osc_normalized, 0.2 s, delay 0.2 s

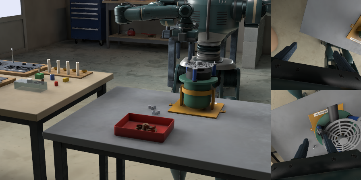R 354 -87 235, -1 -1 -100, 22 97 -1, 46. L 299 373 310, 0 0 -100, 0 -100 0, 110. Base. Camera 2080 113 599, -93 -23 -29, -24 97 0

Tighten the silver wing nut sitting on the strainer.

[-0.057, 0.076, 0.000, 0.000, 0.000, 0.000, 0.17, 0.000, 0.000, 0.000, 0.000, 0.000, 0.000, -1.00, 0.000, 0.000, 0.000]
